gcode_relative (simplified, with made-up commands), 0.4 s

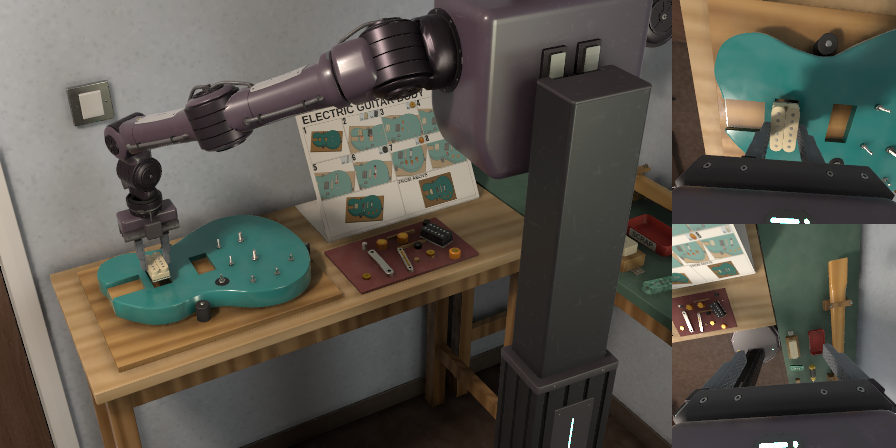R 377 -345 409, 0 0 -100, 0 -100 0, 110. L 462 580 106, 1 0 -100, 9 -100 0, 37. Base. Camera -990 733 1045, 80 -30 -52, -37 -93 -3

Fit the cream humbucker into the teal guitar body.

T2 G91 G1 X0.4 Y0.1 Z-5.8 A0.0 B0.0 C0.0 S27.5
